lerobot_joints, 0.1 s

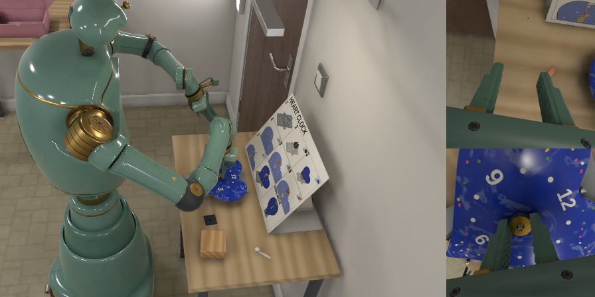R joints 60 20 -72 93 96 -117 -149, 448 -73 60, 0 0 -100, 96 -29 0, 22. L joints 52 45 -67 125 61 -100 -85, 464 166 120, 54 -6 -84, -12 -99 0, 40. Torso joints 368. Base. Camera 185 -1157 1252, 17 70 -69, 98 -17 7
{"right_j1.pos": 59.8, "right_j2.pos": 20.4, "right_j3.pos": -71.8, "right_j4.pos": 92.9, "right_j5.pos": 95.7, "right_j6.pos": -116.6, "right_j7.pos": -148.7, "right_grip.pos": 20, "left_j1.pos": 51.9, "left_j2.pos": 45.0, "left_j3.pos": -67.2, "left_j4.pos": 124.5, "left_j5.pos": 61.4, "left_j6.pos": -100.4, "left_j7.pos": -85.3, "left_grip.pos": 36, "t1.pos": 367.9, "forward.pos": 0.0, "left.pos": 0.0, "turn_left.pos": 0.0}

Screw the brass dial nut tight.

{"right_j1.pos": 60.2, "right_j2.pos": 20.5, "right_j3.pos": -72.2, "right_j4.pos": 92.8, "right_j5.pos": 95.9, "right_j6.pos": -116.3, "right_j7.pos": -142.0, "right_grip.pos": 15, "left_j1.pos": 51.9, "left_j2.pos": 45.0, "left_j3.pos": -67.2, "left_j4.pos": 124.5, "left_j5.pos": 61.4, "left_j6.pos": -100.4, "left_j7.pos": -85.3, "left_grip.pos": 36, "t1.pos": 367.9, "forward.pos": -0.1, "left.pos": 0.0, "turn_left.pos": 0.0}
